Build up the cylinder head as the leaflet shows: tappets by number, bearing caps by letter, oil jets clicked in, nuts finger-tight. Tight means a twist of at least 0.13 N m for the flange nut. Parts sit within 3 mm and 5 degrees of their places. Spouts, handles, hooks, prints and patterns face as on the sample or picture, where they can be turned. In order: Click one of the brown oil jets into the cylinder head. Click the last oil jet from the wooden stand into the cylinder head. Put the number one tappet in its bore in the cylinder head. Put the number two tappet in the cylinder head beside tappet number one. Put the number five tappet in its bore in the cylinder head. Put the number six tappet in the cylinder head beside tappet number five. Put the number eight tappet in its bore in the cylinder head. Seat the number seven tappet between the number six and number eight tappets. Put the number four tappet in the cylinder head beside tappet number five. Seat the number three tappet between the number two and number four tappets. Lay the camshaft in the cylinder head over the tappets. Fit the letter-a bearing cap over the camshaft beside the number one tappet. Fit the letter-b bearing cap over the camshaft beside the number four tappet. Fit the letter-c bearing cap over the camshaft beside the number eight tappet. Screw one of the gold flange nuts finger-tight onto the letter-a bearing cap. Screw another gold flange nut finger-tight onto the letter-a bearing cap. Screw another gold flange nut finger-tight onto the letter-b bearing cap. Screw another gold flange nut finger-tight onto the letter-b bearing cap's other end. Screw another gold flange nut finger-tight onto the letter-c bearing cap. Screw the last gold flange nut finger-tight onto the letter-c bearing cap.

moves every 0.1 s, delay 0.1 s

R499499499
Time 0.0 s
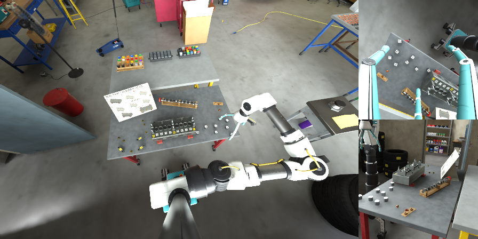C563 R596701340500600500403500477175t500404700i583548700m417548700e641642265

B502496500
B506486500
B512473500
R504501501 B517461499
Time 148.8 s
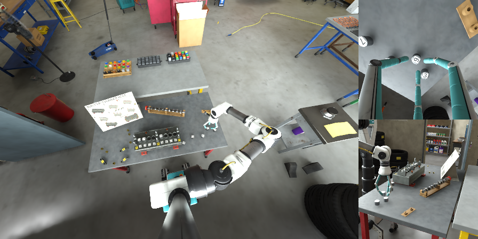C563 R574768371500600500594500534045t500462699i521512699m479512699e628663307

R500520499
R500525499500499500500
R500523499
R499516499
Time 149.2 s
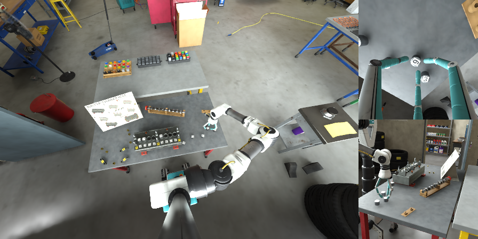C563 R575775371500600500594500535045t500462699i521512699m479512699e627665308

R499508499
hold
hold
hold
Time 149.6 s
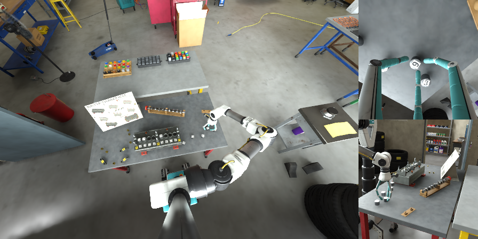C563 R575779371500600500594500535045t500462699i521512699m479512699e626667309

Rt500502500i498499500m502499500
Rt500505500i496498500m504498500
R499498498500499500500i496497500
Rt500505500i496497500m504498500
Rt500505500i496498500m504498500
Rt500505500i496498500
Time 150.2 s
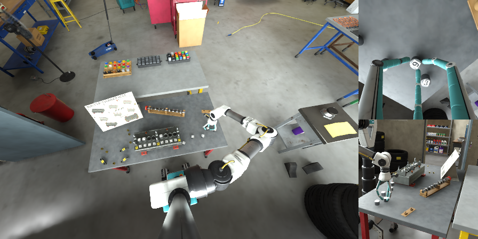C563 R575779371500600500593500536035t500468699i517510699m483510699e626667309

R500499499t500505500i496498500m504498500
R500498499t500499500i500499500m504498500
R500494499t500504499i495497498m505497498
R498488499t500511497i487492495m512493495
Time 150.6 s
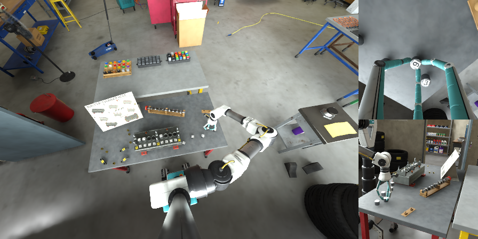C563 R575778371500600500593500536029t500471700i514509700m486508700e626666309

R492478497500498500500t500519495i478488491m519489492
R484468495500495500500t500519494i478487490m520488491
R471459492500490500500t500518495
R458454489500485500500i480485490e496490508
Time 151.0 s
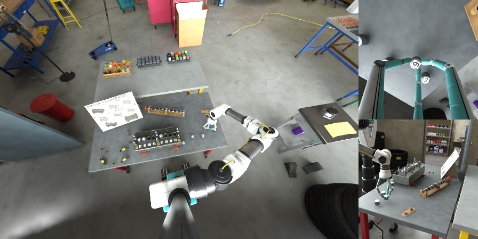C563 R573773370500600500593500538025t500473699i512509699m487508699e626665308

R445452486500480500500i480485491m520487491e491491515
R437454483500476500500e485492522
R432455481500474500500e481492527
R431456481500473500500
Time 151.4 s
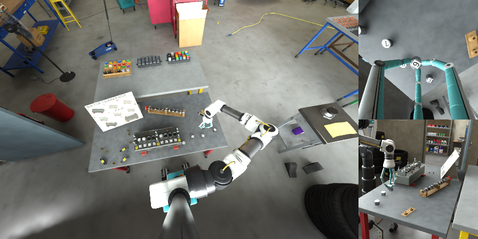C563 R557758367500600500583500556025t500473698i512509699m487508699e624662313

R431457481500473500500
R430456481499474500500
R430457480499474500500
R430457480500474500500i481484491
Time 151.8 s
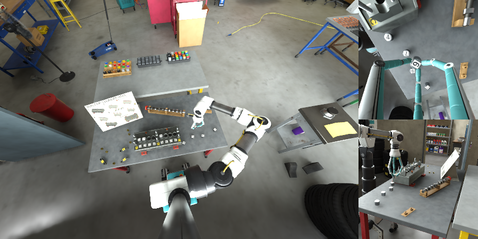C563 R535744361500600500562500578025t500473698i512509699m487508699e614659324

R430459481500473500500
R429463480500473500500e446486537
R428474480500473500500e441489535
R427487480500472500500e438494532
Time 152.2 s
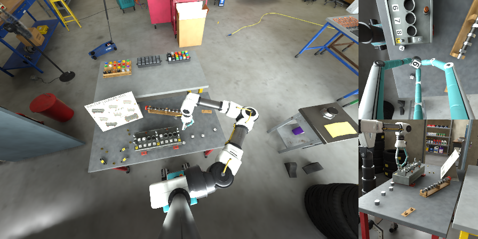C563 R512730355500600500536500593025t500473698i512508699m488508699e598655337

R427503480500472500500e436502528
R428517480500473500500
R435529482500475500500
R444535484500479501500
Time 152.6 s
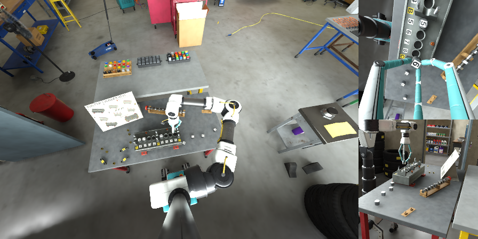C563 R489730349501600500505500600025t500473698i512508699m488508699e576655348

R458536487500484501500
R471533491500489501500
R484525494t500517496i481483491
R492517497500497501500
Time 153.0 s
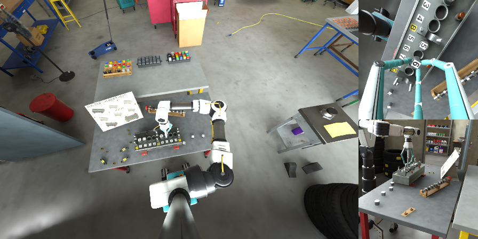C563 R474742344501600500484500599025t500473698i512508699m488508699e561662351

R497509498
Rm518487492
hold
hold
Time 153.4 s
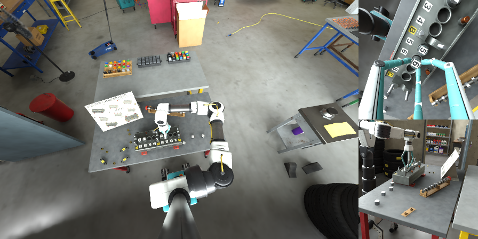C563 R472747344500600500481500598025t500472699i513507699m488507698e559664351

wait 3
R500501499
R500503500501499500500
R500507500501498500500
R500510500500498500500
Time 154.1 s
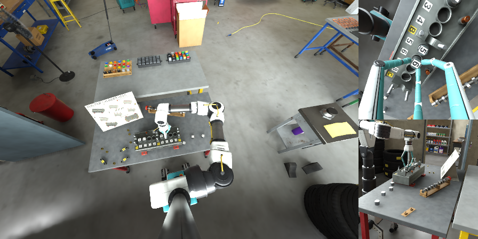C563 R472747344500600500481500598025t500472699i513507699m488507698e560665351

R499513499
R499514499500499500500
R499512499
R500510499
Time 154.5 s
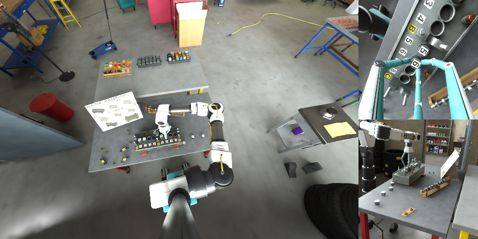C563 R472751344500600500479500598025t500472699i513507699m488507698e559667351

Rm517486492
hold
hold
Rt500494500i505503500m495503500
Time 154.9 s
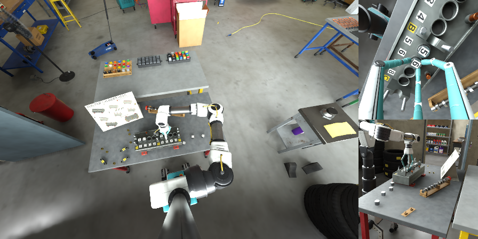C563 R472754345499600500479500598025t500472699i513507699m488507698e559668351

Rt500492500i506503500
Rt500492500i505503499m495503499
Rt500496500i504503500m496502500
Rt500501501i500500501m499501501
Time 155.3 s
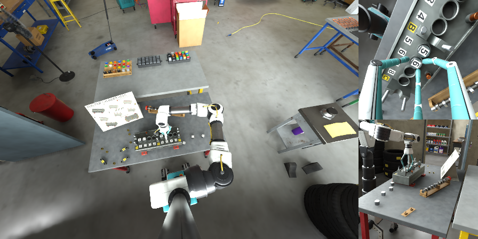C563 R472754345500600500479500598038t500464699i518510698m483510698e559668351

hold
Rt500502500
hold
Rt500501500i499500500
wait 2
R499495499
R499490499
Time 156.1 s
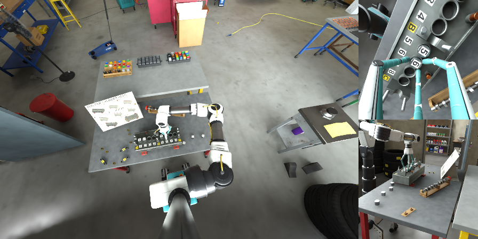C563 R472754345500600500479500598036t500467700i517510700m482510699e559668351

R499478499
R500466498500501500500
R505454499500505500500
R513449498500511500500
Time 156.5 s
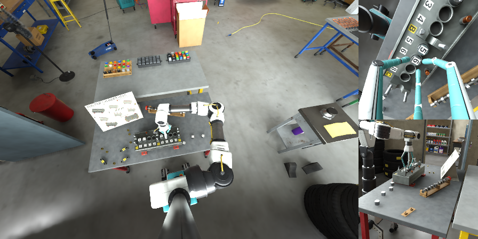C563 R472746345499600500480500598036t500467700i517510700m482510699e560665351

R525449499501521500500
R538454499501531499500
R551464500501542499500e552479488
R560473500501550500500
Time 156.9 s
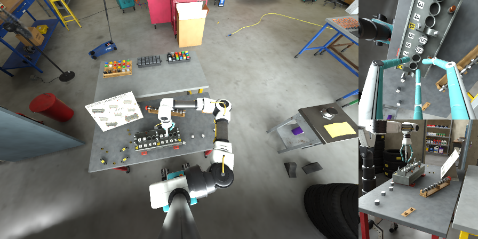C563 R481730345500600501505499600036t500467700i517510700m482510699e568657351

R566483500502555500500
R568490499502557501500
R568500499502557501500
R568509500502557501500
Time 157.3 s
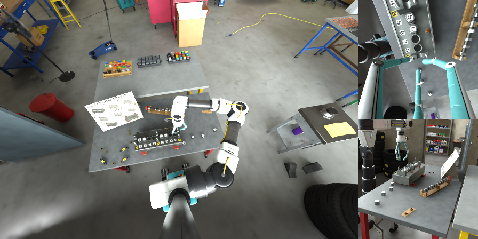C563 R502725345500600504562497579036t500467700i517510700m482510699e588653344

R567521499502556501500
R566530500502555501500
R564538499502554502500e556511449
R563542500502553502500e552510447
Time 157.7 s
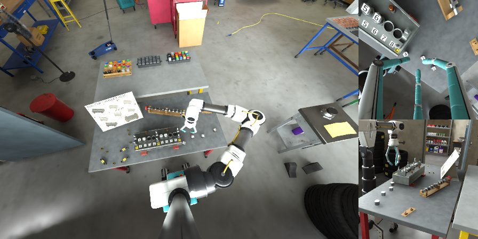C563 R524732346501600506597498526036t500467700i517510700m482510699e609656330

R563545500502552503500e548508444
R562546500502551503500
R557545500503547502500
R550543500503541502500
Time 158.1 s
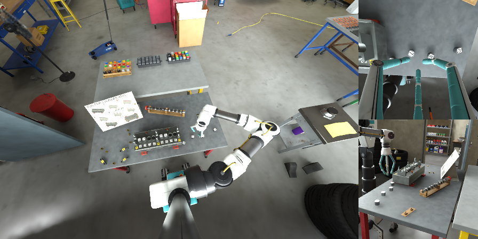C563 R545747347501600507594502467036t500467700i517510700m482510699e624659313

R537541500502532501500
R526538501501522501500
R515533501501513501500
R507527501
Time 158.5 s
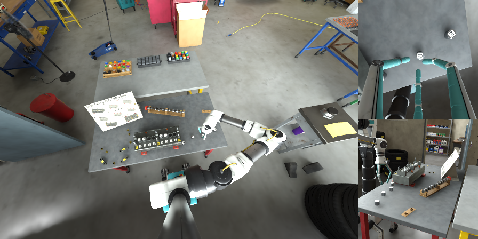C563 R557761347502600508577504436036t500467700i517510700m482510699e630661303

R502519500
R499512500
R499506500
hold
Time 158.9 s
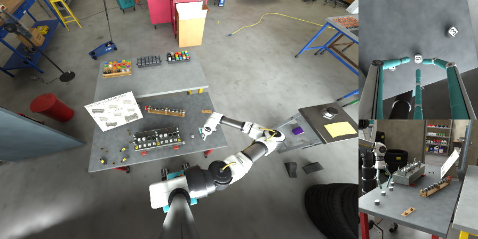C563 R559768348502600509575505434036t500467700i517510700m482510699e630662303

R499500499
hold
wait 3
R499505499t500503500i509505500m492505501
R499511500
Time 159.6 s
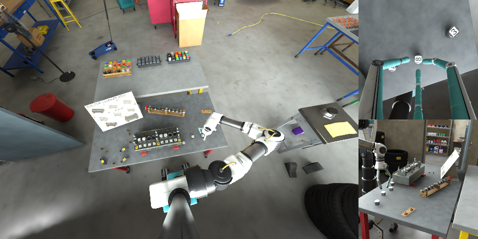C563 R559768348502600509575505434037t500467700i517510700m482510699e630663303

R500520500m493504500
R500524501
R500522500
R500516501
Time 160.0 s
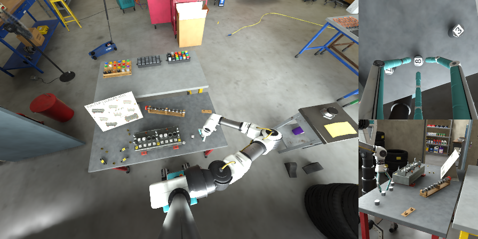C563 R559775348502600509575505434047t500470700i526515700m474515699e629665305

R500508500
R499503499
hold
hold
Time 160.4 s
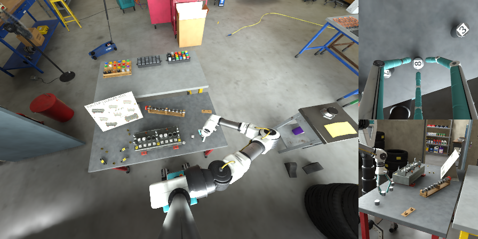C563 R559778349502600509575505434048t500470700i526515700m474515699e628666306

hold
Rt500505500i495497500m504497500
hold
Rt500505500
Rt500505500i496497500m504498500
Rt500505500i496497500m504498500
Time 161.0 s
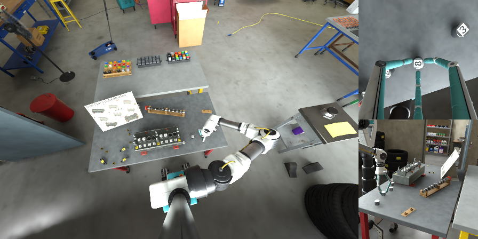C563 R559778349502600509575505434038t500475700i521513700m478513699e628666306

Rt500501500i499499500m504498500
Rm504498500
Rm504498500
Rm504498500
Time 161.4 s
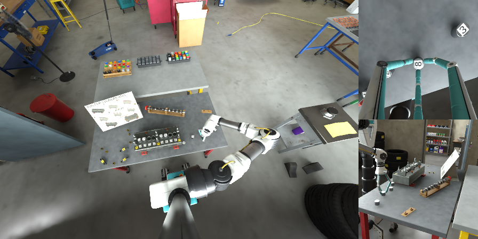C563 R559778349502600509575505434032t500476700i520512700m482510699e628666306

Rm504498500
R499499499500501500500m504498500
Rt500506498i493496498m505497498
Rt500512496i485492495m511493495
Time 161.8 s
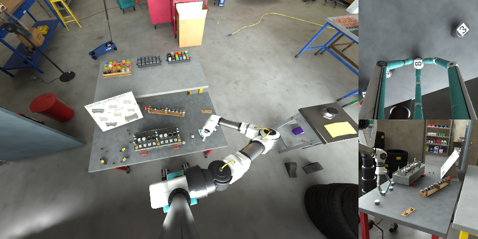C563 R559778349502600509575505434030t500476700i521512700m486509700e628666306

Rt500517494i478488492m517489492
R499497499t500513496i483489494m514491494
R499495498500499499500t500512497
R499489498
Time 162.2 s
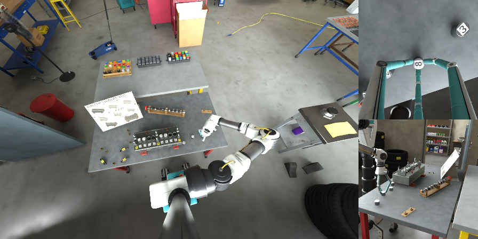C563 R559778349502600509574505433027t500479698i518512699m487508699e628666306

R498483497i484488494
R493473497500502500500
R486465496499506500500e502490500
R474457497499512501500m514491494e495492509
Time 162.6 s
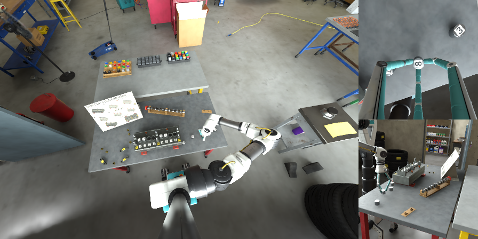C563 R558774348502600509575504434027t500478699i519512699m487508699e629665305

R462452497499518500500t500515496i481487493m517490493e487492522
R449450498499524500500t500517495i478485491m519488492
R439449498499529500500i477485491m520488492
R434448497499531500500
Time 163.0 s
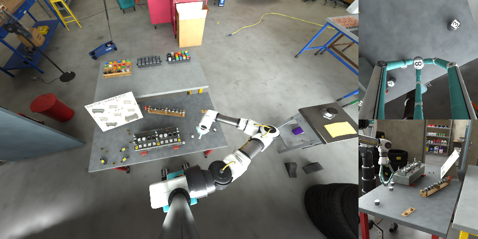C563 R548760348503600507562504421026t500478699i519512699m487508699e625663312

R432448497500532500500
R431448497500533500500e445493551
R431449498500534500500e440488549
R430453497500534499500
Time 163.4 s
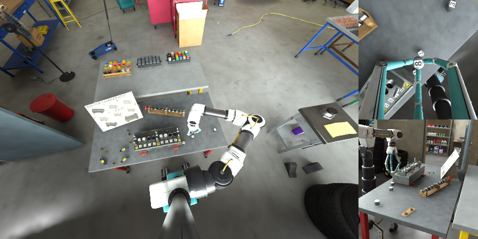C563 R526743347505600506530504405026t500478699i519511699m488508699e609662329

R430460497500534499500
R432476496500533499500
R438493497501530500500
R451516497501525500500i478484491
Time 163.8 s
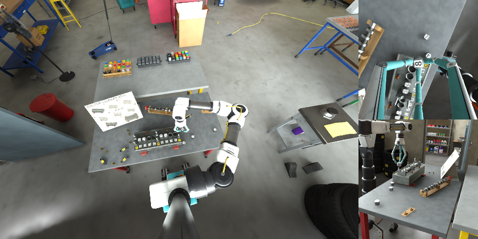C563 R504729346508600503492503400026t500478699i519511699m488508699e586658344

R464533498501518500500
R480541498500511500500
R490540499
R497530499
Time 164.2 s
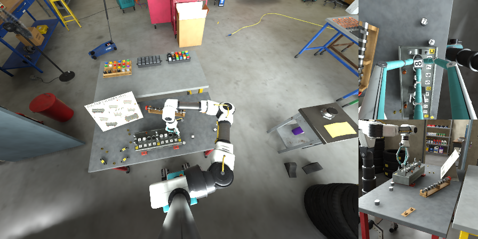C563 R491737346509600501469504405026t500478699i519511699m488508699e573663349

R499521499
R499510498
Rm518487492
hold
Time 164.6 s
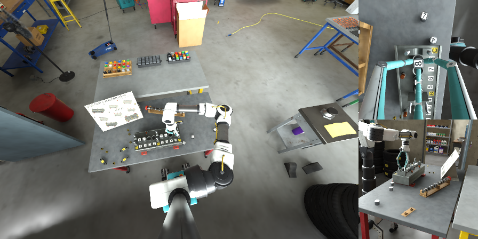C563 R490746346509600501467504406026t500478699i519511699m488508699e572668348

hold
hold
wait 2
R499501499501503500500
R499503500501506500500
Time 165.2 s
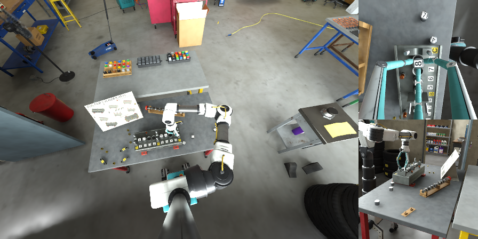C563 R490746346509600501467504406026t500478699i519511699m488507699e572668348

R499508500501507500500
R499511500501507500500
R499513499501505500500e500503499
R499513499e500503499
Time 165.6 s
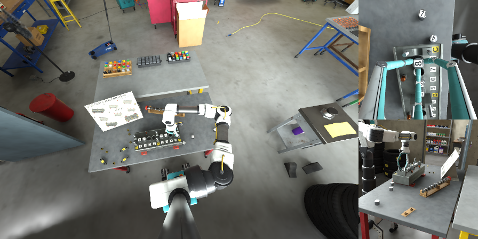C563 R490749346509600501460505408026t500478699i519511699m488507699e572670348

R500511499
R499509499
R500505499
hold
